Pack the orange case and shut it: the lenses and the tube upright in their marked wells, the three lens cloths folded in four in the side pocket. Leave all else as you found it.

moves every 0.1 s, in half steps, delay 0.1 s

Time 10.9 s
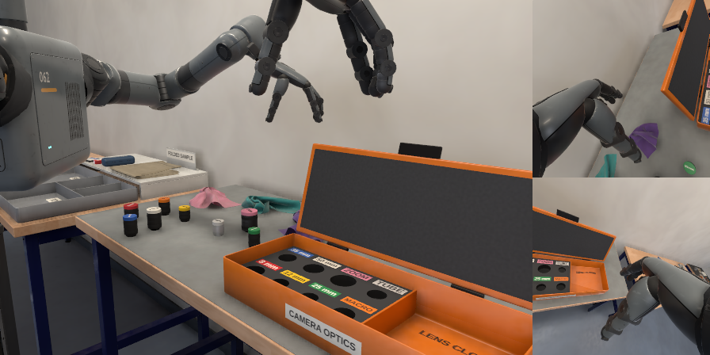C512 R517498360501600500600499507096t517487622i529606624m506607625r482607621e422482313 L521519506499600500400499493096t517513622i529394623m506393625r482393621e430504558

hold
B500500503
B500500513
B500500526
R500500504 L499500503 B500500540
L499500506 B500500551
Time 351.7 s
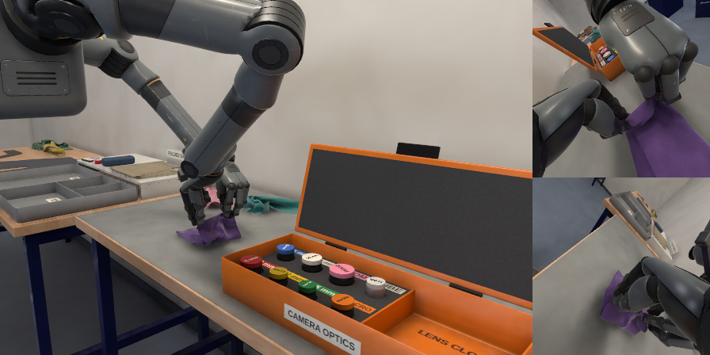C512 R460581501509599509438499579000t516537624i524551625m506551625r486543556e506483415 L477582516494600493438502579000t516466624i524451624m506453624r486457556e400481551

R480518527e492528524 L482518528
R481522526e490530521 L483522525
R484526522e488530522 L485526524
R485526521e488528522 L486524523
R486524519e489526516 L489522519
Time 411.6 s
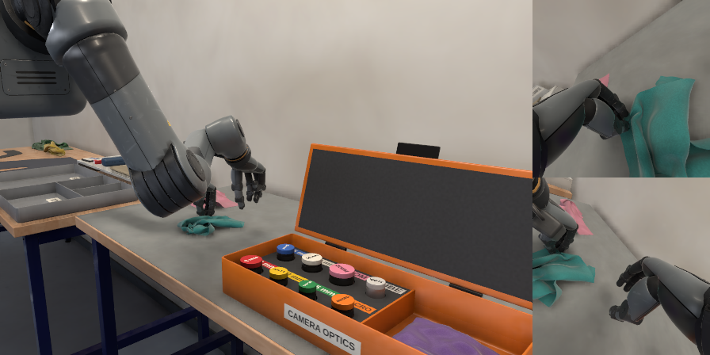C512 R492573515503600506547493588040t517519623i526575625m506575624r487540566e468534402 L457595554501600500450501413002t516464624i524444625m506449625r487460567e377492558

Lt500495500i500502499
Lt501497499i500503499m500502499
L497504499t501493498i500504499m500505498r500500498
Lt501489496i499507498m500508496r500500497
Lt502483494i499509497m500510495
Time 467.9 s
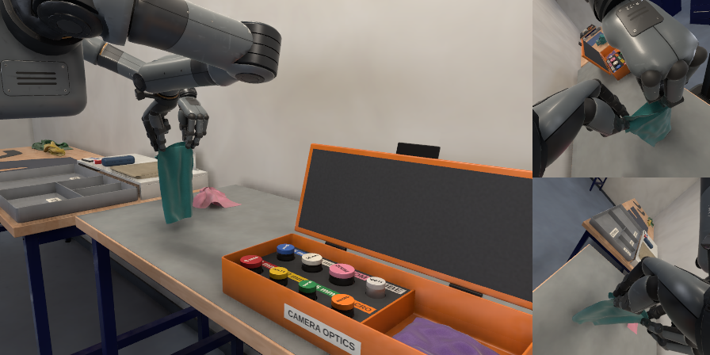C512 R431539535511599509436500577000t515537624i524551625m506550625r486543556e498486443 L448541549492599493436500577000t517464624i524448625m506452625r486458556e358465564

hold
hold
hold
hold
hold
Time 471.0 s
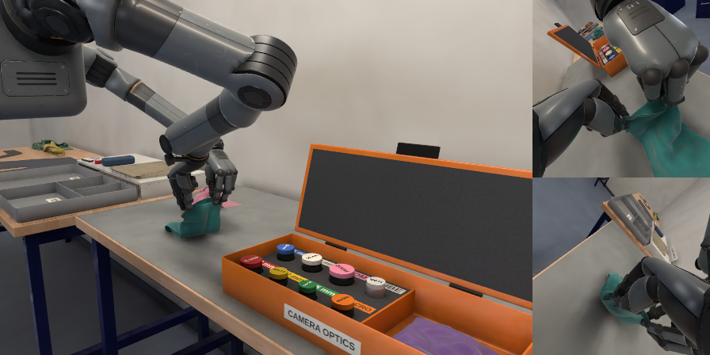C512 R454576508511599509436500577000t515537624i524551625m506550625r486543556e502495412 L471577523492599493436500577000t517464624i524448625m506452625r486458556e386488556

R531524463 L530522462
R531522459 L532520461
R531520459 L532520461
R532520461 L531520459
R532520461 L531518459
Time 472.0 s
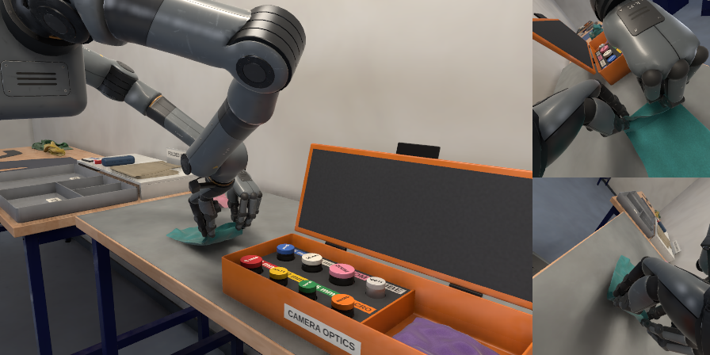C512 R470584487511599509436500577000t515537624i524551625m506550625r486543556e504487396 L487585502492599493436500577000t517464624i524448625m506452625r486458556e404496542

R513500482 L511500484
hold
hold
hold
hold
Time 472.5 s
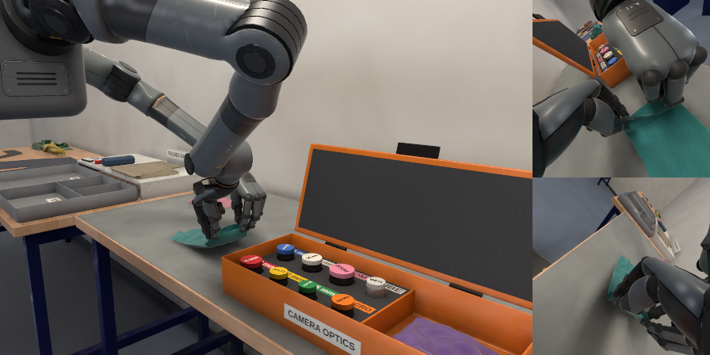C512 R472584485511599509436500577000t515537624i524551625m506550625r486543556e504485394 L489586500492599493436500577000t517464624i524448625m506452625r486458556e405497541

R495496503 L495496503
R493494507 L493494507
R487490513 L488490515
R483488518 L483488518
R477486524 L477484524
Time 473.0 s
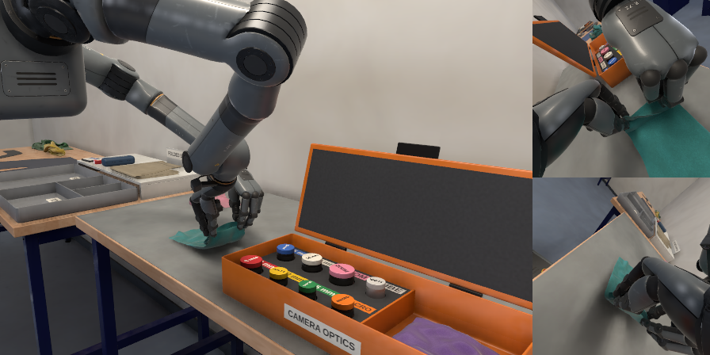C512 R469582488511599509436500577000t515537624i524551625m506550625r486543556e504486395 L486584503492599493436500577000t517464624i524448625m506452625r486458556e402495544

R472484527 L472484527
R470488531 L470488531
R470494531 L470494531
R470500531 L471500533
R470504531 L471504533
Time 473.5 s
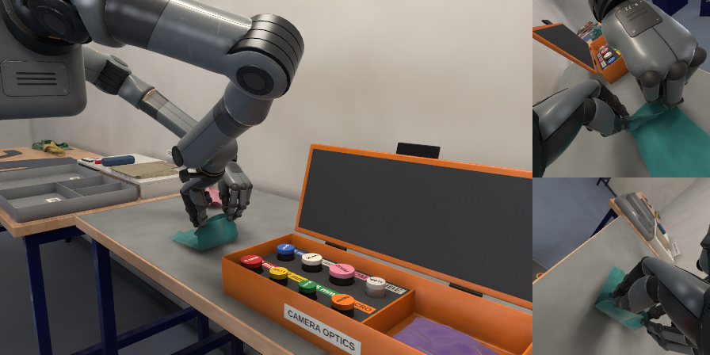C512 R462580495511599508436501577000t515537624i524551625m506550625r486543556e503490400 L479581510492599493436500577000t517464624i524448625m506452625r486458556e396492549

R470508531 L470510531
R470512531 L472514530
R471518528 L473518529
R474522526 L475522528
R476526525 L476526525
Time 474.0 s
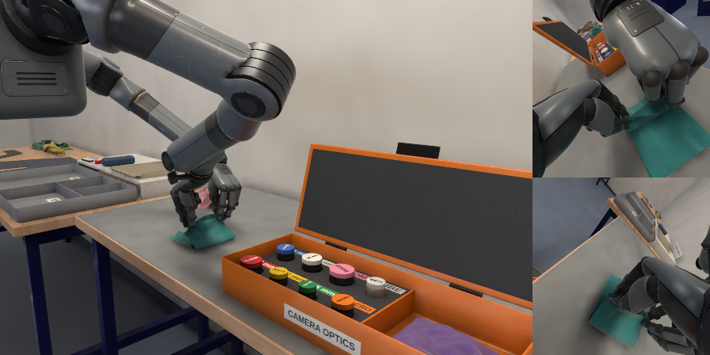C512 R454584504511599508436501577000t515537624i524551625m506550625r486543556e500501409 L471585518492599493436500577000t517464624i524448625m506452625r486458556e388494553

R479528523 L479528523
R481526519 L481526522
R484520515 L485520517
R486514511 L489516512
R491510508 L491512508
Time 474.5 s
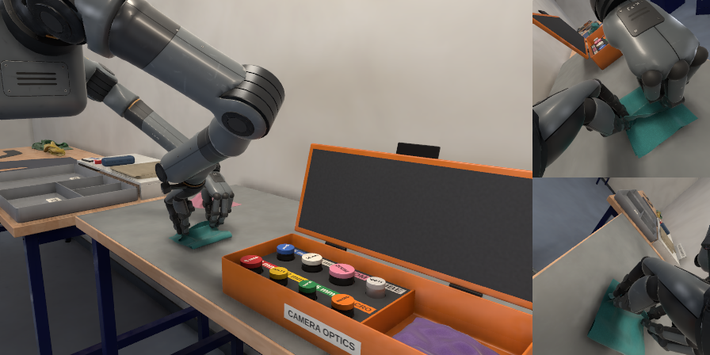C512 R449590509511599508436501577000t515537624i524551625m506550625r486543556e497507414 L466591523492599493436500577000t517464624i524448625m506452625r486458556e385497553

R496506505
hold
hold
R498498501t504521493m500490495 L498500501t502480493m500508496
R495498503t503511496i500497499m500499498r500499502 L496500505t501489496i500501499m500499498r500500502
R493500504t502493499i501514501m500516500r500499505 L494500506t500507499i501487501m500483500r500501505
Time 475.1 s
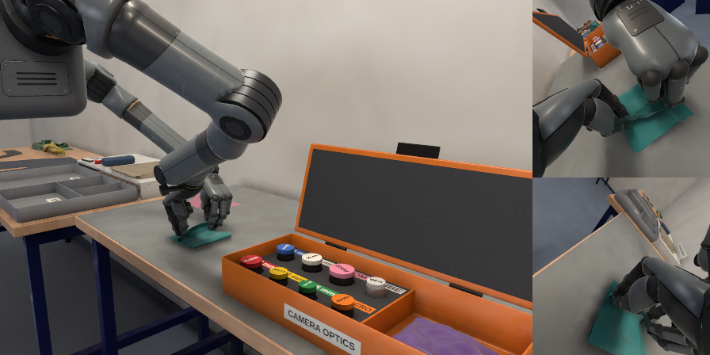C512 R449591510511599508436500577000t515537624i524551625m506550625r486542556e496508415 L465592524492599493436500577000t517463624i524448625m506452625r486458556e384498553

R496500505t502480500i502523501m500525500r500500507 L496500505t500520499i502477500m500472501r500504508
R496500505t501475500i503526499m500522500r500500507 L496500505t500524500i502480500m500477500r500502507
R496500505t500483500m500516499r500499505 L496500505t500517500i501484499m500484500r500500506
R496500505i501507498r500498504 L495498503t500507500i501493500r500499503
R498500504t500499500i500502500m500504500e502496506 L495498503m500497500
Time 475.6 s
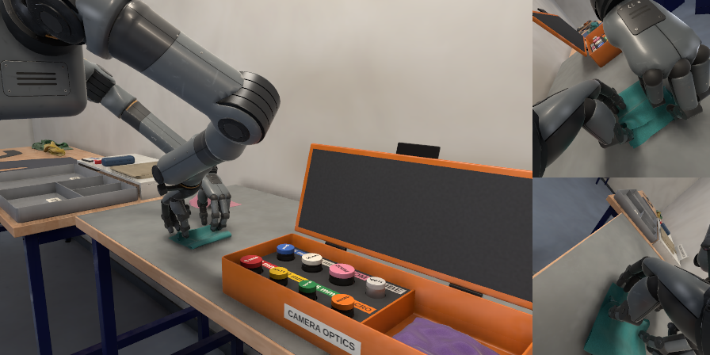C512 R447591511511599508436500577046t517515624i526578625m506577624r487541566e495509416 L464592526492599493436500577045t517484623i526423625m506423625r487460566e383498554

R496500505 L496500505i500499500
R496500505 L496500505
R495500503 L496500505
R495498503 L496500505t500499500
R495500503 L496500505
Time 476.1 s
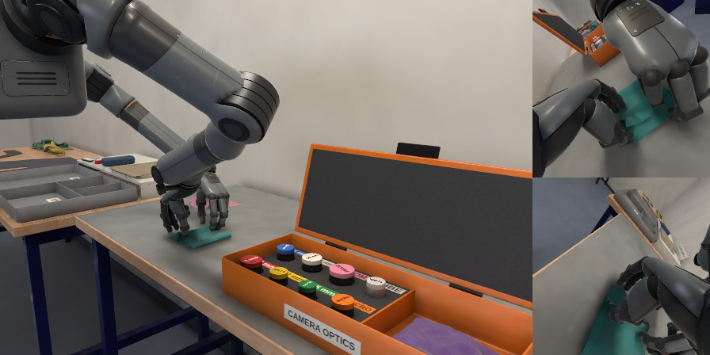C512 R446591512511599508436500577046t517515624i526578625m506578625r487540567e495509418 L463592527492599493436500577047t517485624i526422625m506422624r487460566e382497554

R496500505 L496500505
R496500505 L496500505
R496500505 L495500503
R496500505 L495500503
R496500505 L496500505
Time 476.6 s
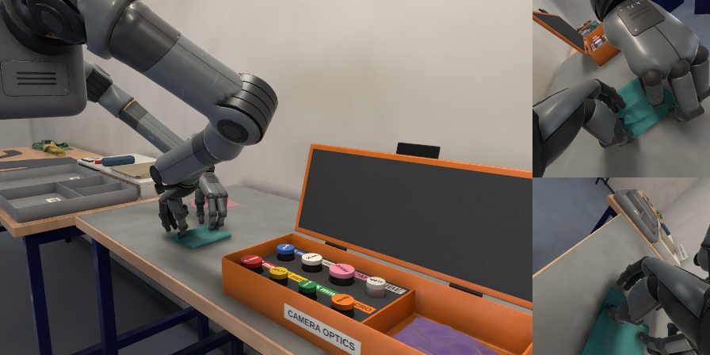C512 R445591514511599508436500577046t517515624i526578625m506578625r487540567e494510419 L462592528492599493436500577046t517484624i526422625m506422624r487460566e381497555

hold
hold
hold
R499494498 L499494498
R499488498 L499488498
R500480500 L500480500
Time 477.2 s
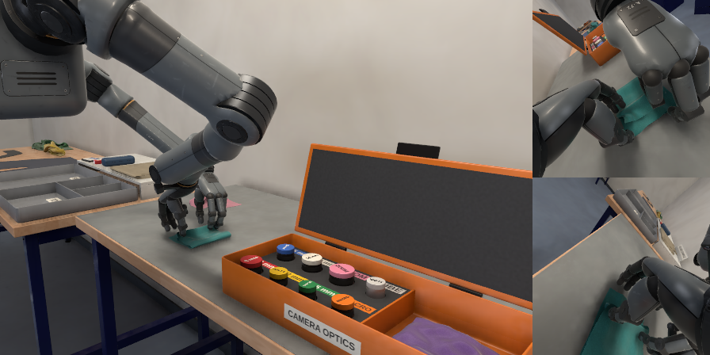C512 R445590514511599508436500577046t517515624i526578625m506578625r487540567e495509419 L462591529492599493436500577046t517484624i526422625m506422624r487460566e380496555

R500474500 L500476500
R500468500 L501468502
R500466500 L501464502
R500468500 L503466501
R500472500 L500474500
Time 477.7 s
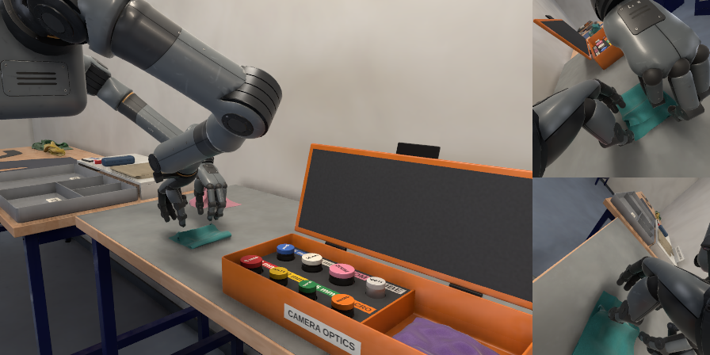C512 R445583514511599509436500577046t517515624i526578625m506578625r487540567e497505419 L462584529492599493436500577046t517484624i526422625m506422624r487460566e379491558

R500480500 L499480498
R500486500 L500484500
R500492500
hold
L500500500
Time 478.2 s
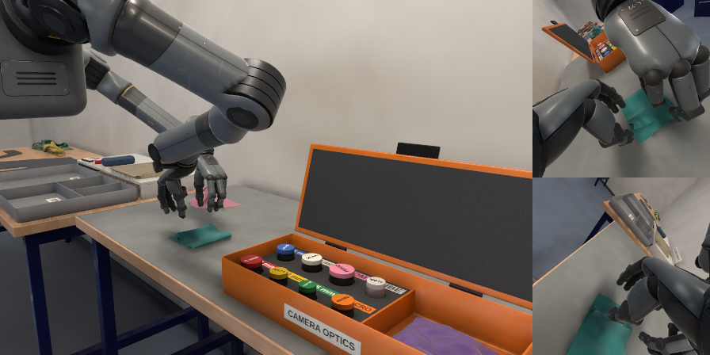C512 R445579514511599508436500577046t517515624i526578625m506578625r487540567e498504418 L462580529492599493436500577046t517484624i526422625m506422624r487460566e378489559

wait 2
R502502496499500498500 L502502496498500497500
R507504493495500496500 L504504495494500494500
R511506488490500492500 L506508491490500492500
R516508485488500489500 L509510487485500488500
R520512480484500486500 L511514481480500484500
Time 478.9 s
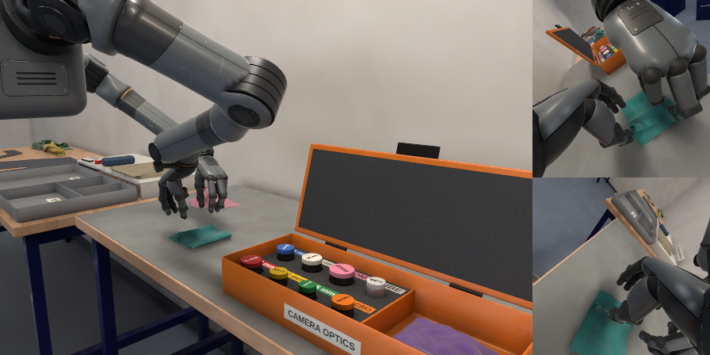C512 R447579512515599504436507577046t517515624i526578625m506578625r487540567e499502420 L463581527496599487436507577046t517484624i526422625m506422624r487460566e376494557

R524512478480500484500 L512516478479500482500
R523512480481500486500 L510516479482500483500
R518510484484500486500 L509514485484498486500
R513508487489500490500 L507510488488498489500
R511504491493500493500 L505506492491500494500
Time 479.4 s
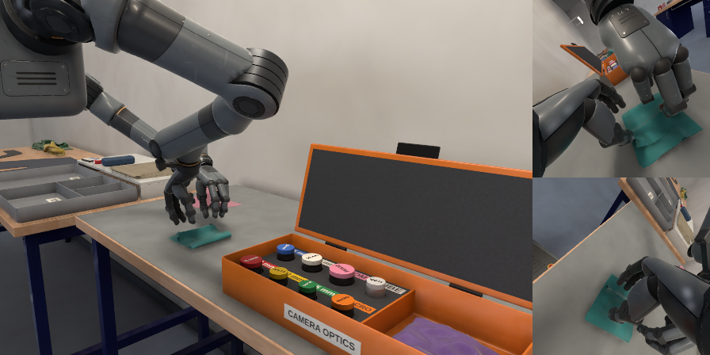C512 R453582506527596489438526574046t517515624i526578625m506578625r487540567e500499424 L467585522510595471438529573046t517484624i526422625m506422624r487460566e373505552

L504504495495500496500
hold
L500500500
hold
hold
R499504498 L500502500
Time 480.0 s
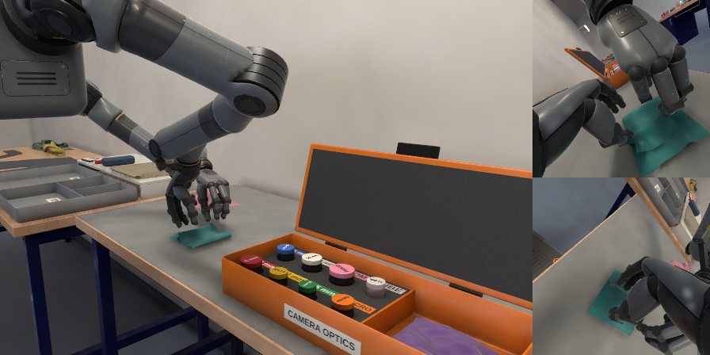C512 R454583505529595487439529574046t517515624i526578625m506578625r487540567e500499424 L467585521513594468439533572046t517484624i526422625m506422624r487460566e374507551

R499508498 L500506500
R500512500 L499510498
R500516500 L499514498
R500520500 L500518500
R500524500 L500520500
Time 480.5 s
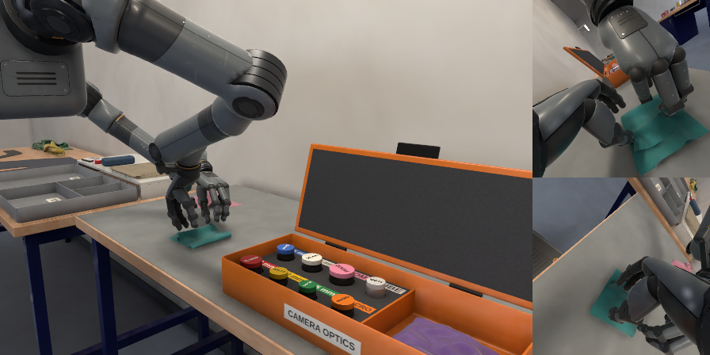C512 R454586505529595487439529574046t517515624i526578625m506578625r487540567e499501424 L467588521513594468439533572046t517484624i526422625m506422624r487460566e374509550

R500522500 L500518500
R499518498e497502507 L499516498
R500512500e499500506 L500512500
R500508500 L500508500
R499506498
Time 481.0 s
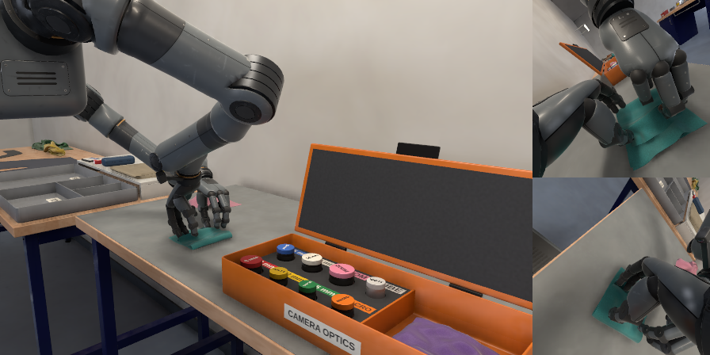C512 R454591505529595487439529574046t517515624i526578625m506578625r487540567e498502425 L467592521513594468439533572046t517484624i526422625m506422624r487460566e376511548

hold
hold
R500502500 L500500500
hold
R500502500
hold
Ri500500499
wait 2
R500502500
R500504500
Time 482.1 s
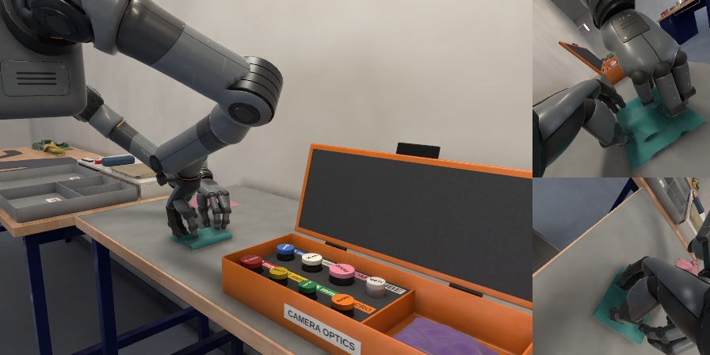C512 R454591505529595487439529574046t517515624i526578624m506578625r487540567e498503425 L467592521513594468439533572046t517484624i526422625m506422624r487460566e376511548

Ri500501501
Ri500501501
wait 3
Ri500502501
hold
hold
R500504500i500503500 L498500501
R498504501 L498500504
R496504505 L497500507
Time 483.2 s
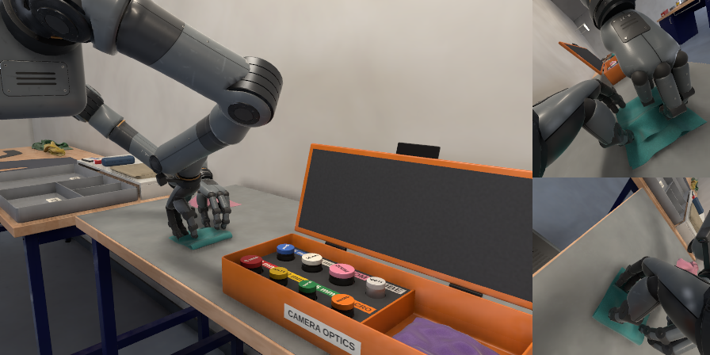C512 R453591506529595487439528574046t517515624i526577625m506578625r487540567e497503425 L467592521513594468439533572046t517484624i526422625m506422624r487460566e375511548

R494504506i500504500 L495500508
R492502510 L494500509
R490502511i501506500 L492500510
R489502512 L491500513
R489502512 L491500513
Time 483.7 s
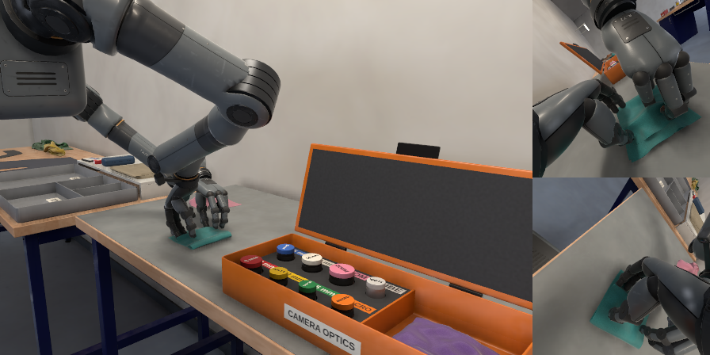C512 R452592508529595487439529574045t517515624i526576624m506578625r487540567e496504428 L466592523513594468439533572046t517484624i526422625m506422624r487460566e374510549

R489502512i501506501 L491500513
R491502513i501506501 L492500510
R490502511i501507501 L494502509
R492502510 L495502508
R495504508 L495500508
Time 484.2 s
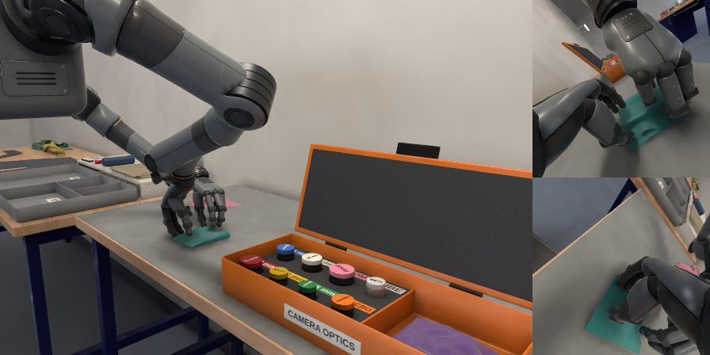C512 R449592510529595487439529574046t517515624i526577625m506578625r487540567e495505431 L464592526513594468439533572046t517484624i526422625m506422624r487460566e373510549

R496504505
L499500503
hold
R501502502
hold
Ri500504500
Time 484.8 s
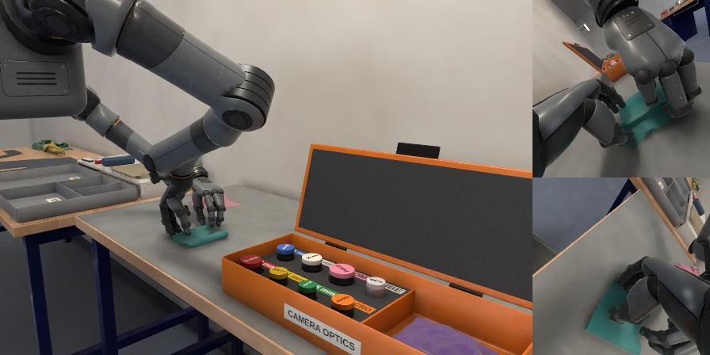C512 R448592511529595487439529574047t517515624i526579625m506578625r487540567e494505431 L463592527513594468439533572046t517484624i526422625m506422624r487460566e373510550

R500502500501500502500 L500500500501500502500
R500504500504500502500i500503500 L500500500505500504500
R502504499505500504500 L502502499508500505500
R503504498509500506500 L501502497509500506500
R503506498513500509500 L501504497510500508500
R502506496514500510500i500503500 L503502498511500510500
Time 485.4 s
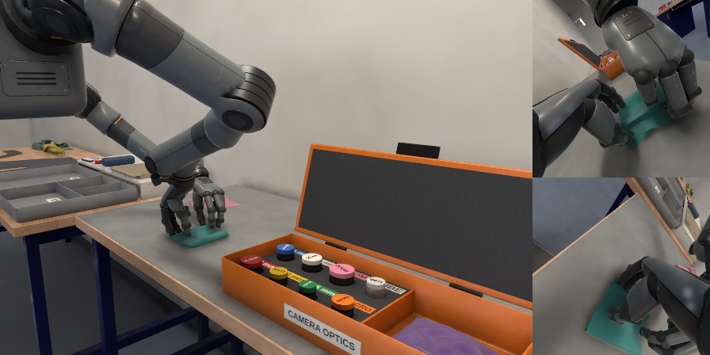C512 R448592511525597492437522575047t517515624i526579625m506578625r487540567e495506427 L463593526509596474438526574046t517484624i526422625m506422624r487460566e374507551

R502506496515500512500 L502504496514500510500
R503506498515500512500 L503504498514500510500
R503506498514500510500i500502500 L502504496514500510500
R502506496514500510500i500501500 L502502496513500509500
R502506496514500510500 L503502498512500507500
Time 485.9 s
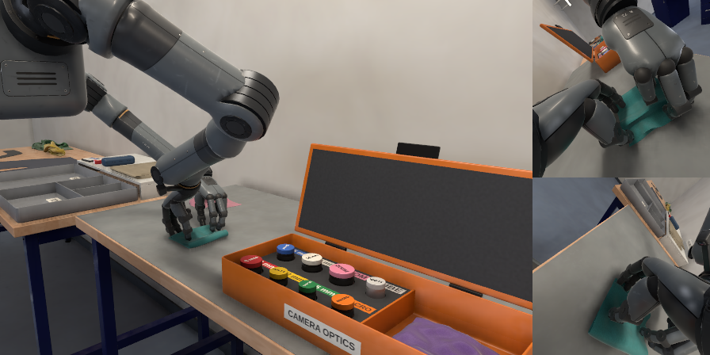C512 R449594511515599505436506576047t517515624i527580625m506578625r487540567e495509418 L464594526500599486436511576046t517484624i526422625m506422624r487460566e378502553

R503504498512500507500 L502502499509500506500
R502504499508500505500i500499500 L501502497506500506500
R502502499505500504500 L501502497505500504500
hold
R500504500501500502500i500499500
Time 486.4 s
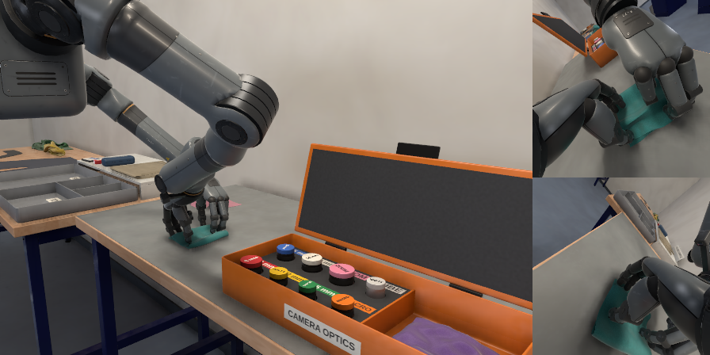C512 R449594511510599513436496577047t517515624i527579625m506578625r487540567e495510414 L464595526495600493436502577046t517484624i526422625m506422624r487460566e381500553

Ri500499500
Ri500499500
Ri500499500
R502504499t501496500i500504500m500504500 Lt500504500i500496500m500496500
R503504498t501489500i501509500m500510500 L502500499t500510500i501491500m500490500
R505504497t501488500i501509500 L503500498i501491500
R506504494t500487500 L504500495501500502500
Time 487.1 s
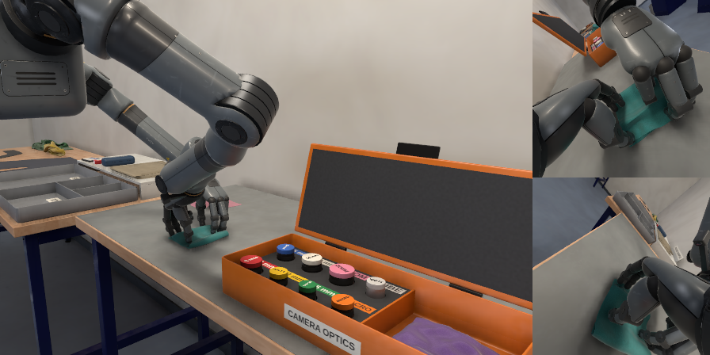C512 R449594511509599513436496576060t517510624i527586625m506586625r487540567e495510414 L464594526495600492436503577061t517492624i527414625m506414625r487460566e381500553

R506504494t500490499 L506500494
R506504494t501493499 L506500494
R506504494t501495499 L504500495
R506504494t501497500 L504500495
R506504494 L504500495
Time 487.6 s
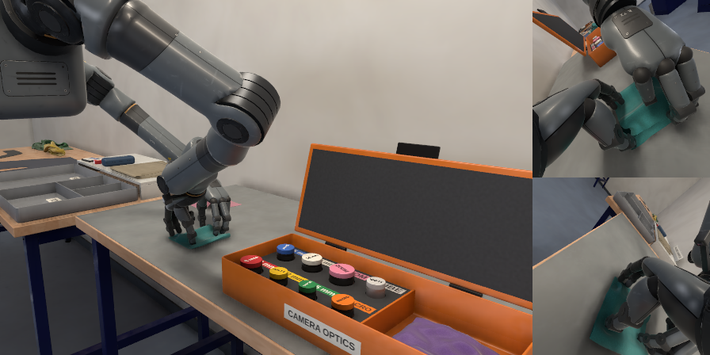C512 R450594509509599513436496576070t517501623i527588625m506588625r487540567e495509413 L465594524494600493436502576065t517494624i527412625m506412624r487460566e383499553

Rt500505501i500497500m500498500r500500499
Rt500511501i500495500m500495499r500500497
Rt501515500i499493500m500493499
R502504499500500500500t501513500r500500497
Rr500500497
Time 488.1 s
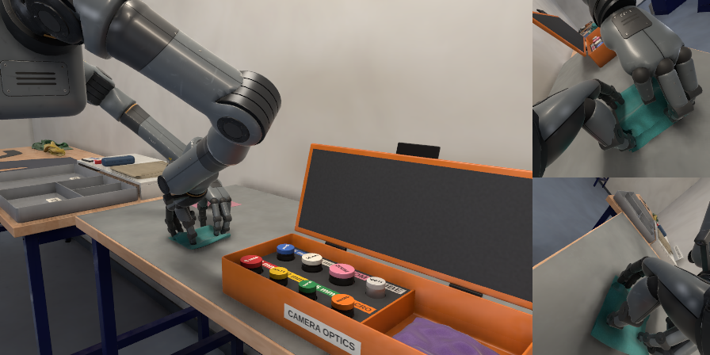C512 R451594509510599513436496577055t516510624i527581625m506582624r487540564e496509412 L465594524494600493436502577065t517494624i527412625m506412624r487460566e383500553

Ri500497500m500497500r500500497
Rt501504500r500500497
Rr500501498
R498502501t501503500i500499500
R498500501r500501501 L501496502
R498494501t501502500r500500503 L501492502
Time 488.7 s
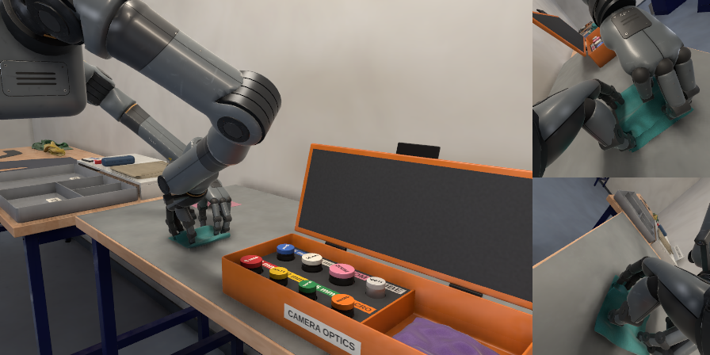C512 R451594509510599513436497576050t516512624i526579625m506579624r487541560e496509413 L465594524494600493436502577065t517494624i527412625m506412624r487460566e383499553

R498486501m500499501 L501484502
R500478500i500499500r500500503 L500478500
R500478500t500498500i500504500m500504501r500499504 L501478502
R500482500t500492500i501510500m500510500 L501482502
R500490500 L500490500
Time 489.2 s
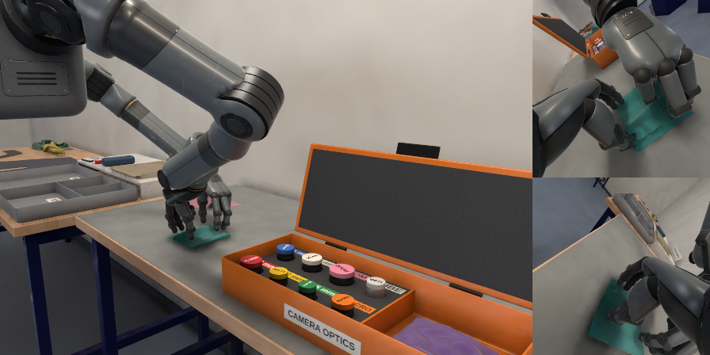C512 R451590509509599513436496576051t517513624i527580625m506580625r487540565e497506412 L466590524494600493436502576065t517494624i527412625m506412624r487460566e382496555

Rr500500501
hold
hold
R500498500t500502500i500499500m500499500 L500498500t500498500i500501500m500501500
Rt500507500i499494500m500494500 L501490502t500493500i499506500m500506500
R500496500t500513500i499488500m500488500 L502478503t500489500i499511500m500512500
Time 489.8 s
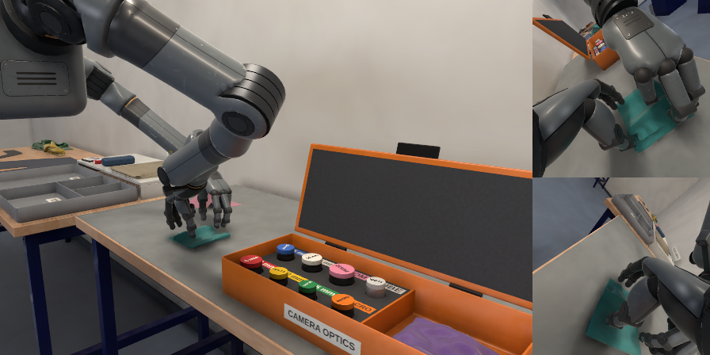C512 R451589509509599513436496576065t517507624i527588625m506588625r487540566e497506412 L466589524494600493436502576064t517493624i527413625m506413624r487460566e382495555

R500492500t500512500i499488500m500488500 L501464509500498500500t500495500i500502500m500502500
R500486500t500511500i499488500m500488500 L501458516500492500500t500499500i500501500m500501500
R499484498t500499500i500499500m500499500 L495464529501482497500t500497500i500504500m500503500
R500482500t500503499i500498499m500498499r500500499 L486474542500472496500i500505500
R502482499t500499500i500497500m500497500r500501500 L483480551500466496500t500501500i500501500m500502500
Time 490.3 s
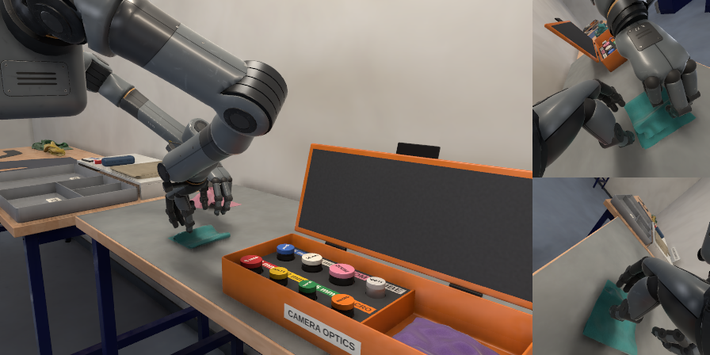C512 R451586509509599513436496576036t517520624i526573625m506573625r487540566e498505412 L466581528496600493431502572050t517486624i527419625m506419625r487460566e379490558

R503484498498502501500t500504500m500495500 L485482550500466496500t500493499i500503499m500503499r500500499
R508488497t500503500i500496500m500496500r500500501 L486482549500468496500t500499500i500501500m500501500r500500501
R509490496498502501500t500504500i500498500m500498500 L485482547500468496500t500495500i500503500m500503500r500500499
R512492492498502501500t500505499i500497499m500497499r500500499 L485482547501466494500t500501500i500500501m500500501r500500501
R515494493498504504500t500501500i500499500m500499500r500500499 L485482550501466494500t500501500
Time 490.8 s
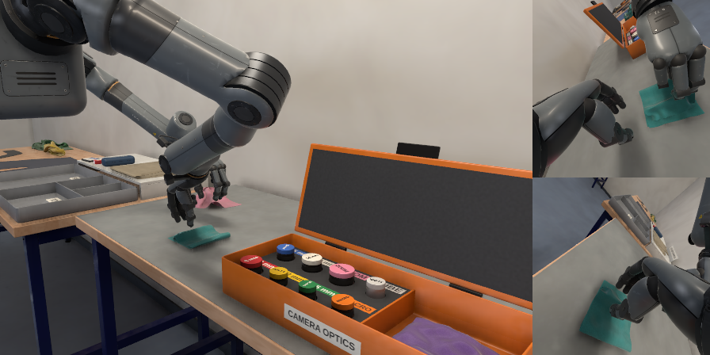C512 R452582508509599512437496577030t517523623i526569624m506569624r487540567e500501410 L462575543503600493411506545040t517481623i526424625m506425624r487460566e364484562

R515496493498504504500t500503500i500499500m500498500 L486484549500468496500m500499500
R516498492498504504500t500508498i500496499m500496499r500500498 L486486549500468496500
R518498491498504504500t500501500i500500501m500499500r500500501 L489488545501468497500i500500499
R518498491498504504500t500498501i500502501m500502501 L491490546502466499500
R517498494i500503501 L493494545502466499500
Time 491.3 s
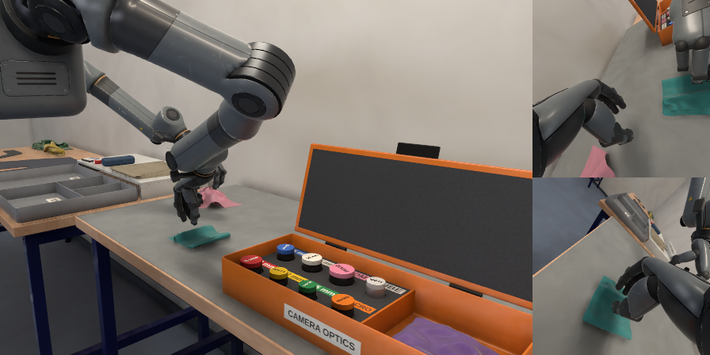C512 R457581506506599510440496580022t517528622i525567624m506566624r487540566e502498408 L458571556508600495402509516042t517482623i526424625m506424625r487460567e357478563

R517498494497504502500 L492496548503466498500
R517500496498504504500t500499500m500501500 L491496546503468498500
R514502500498504504500 L493494545501468497500
R515506502498504504500 L493494545501468497500
R515506502498506504500 L493496545502466499500
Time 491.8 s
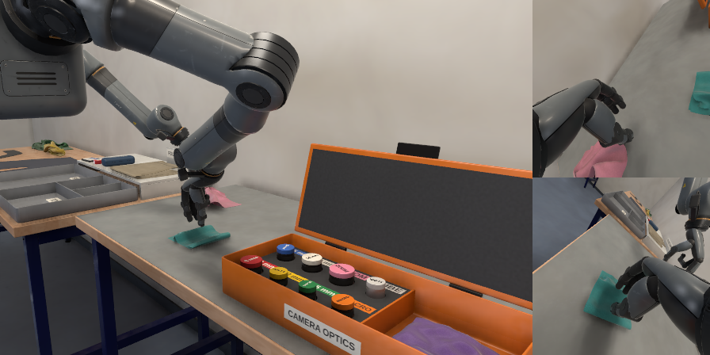C512 R461582505503600508443496582028t517525624i526569625m506569625r487540567e503495408 L456570568511599500402511485042t517482623i526424624m506424625r487460567e359469564

R517506504498506504500 L493496545502466499500
R517506504498504504500 L496494545502468499500
R517506504498504504500 L494496546502468499500
R514504503498504504500 L494496546504468500500e518482498
R511504502497504502500 L492496539503472501500e509492499
